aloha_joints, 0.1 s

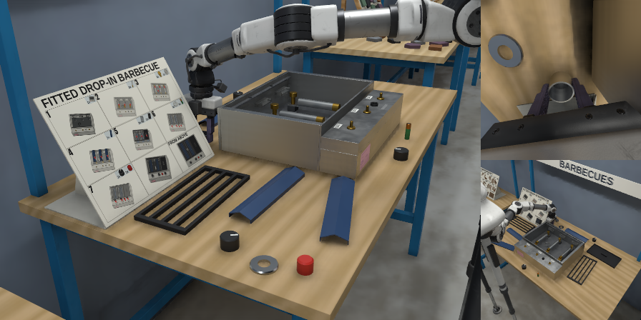R joints -30 89 115 57 81 72 62, 890 64 29, -1 8 -100, -100 -4 0, 43. Torso joints 670. Base. Camera 149 1122 543, 46 -79 -42, -87 -49 -2
[-0.526, 1.559, 2.001, 0.986, 1.408, 1.248, 1.084, 0.39, 0.670, 0.000, 0.000, 0.000]

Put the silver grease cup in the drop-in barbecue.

[-0.531, 1.571, 1.997, 0.998, 1.404, 1.257, 1.081, 0.30, 0.670, 0.000, 0.000, 0.000]
